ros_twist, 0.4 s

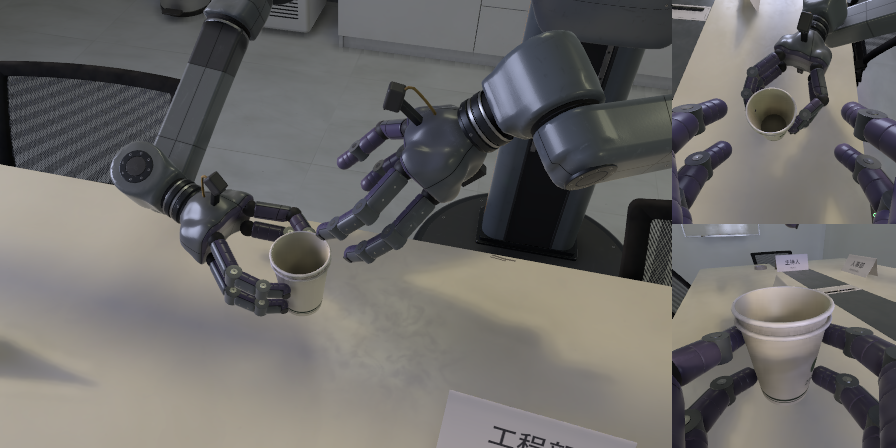R 663 -379 109, 31 93 -21, 95 -32 0, 63, tips 22 -41 176, 22 41 176, -22 36 175, -22 -36 175. L 643 -310 240, 5 -70 -71, -100 -7 0, 103, tips 22 61 176, 22 -61 176, -22 -61 176, -22 61 176. Camera 1202 -185 773, -69 -18 -70, -25 97 0

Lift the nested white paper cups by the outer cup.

right_twist: {linear: {x: -0.041, y: 0.040, z: 0.001}, angular: {x: 0.00, y: 0.01, z: 0.12}}
right_gripper: {position: 0.048}
right_thumb: {thumb_x: 0.000, thumb_y: 0.000, thumb_z: 0.000}
right_index: {index_x: 0.000, index_y: 0.000, index_z: 0.000}
right_middle: {middle_x: 0.000, middle_y: 0.000, middle_z: 0.000}
right_ring: {ring_x: 0.000, ring_y: 0.000, ring_z: 0.000}
left_twist: {linear: {x: 0.000, y: 0.000, z: 0.000}, angular: {x: 0.00, y: 0.00, z: 0.00}}
left_gripper: {position: 0.103}
left_thumb: {thumb_x: 0.000, thumb_y: 0.000, thumb_z: 0.000}
left_index: {index_x: 0.000, index_y: 0.000, index_z: 0.000}
left_middle: {middle_x: 0.000, middle_y: 0.000, middle_z: 0.000}
left_ring: {ring_x: 0.000, ring_y: 0.000, ring_z: 0.000}
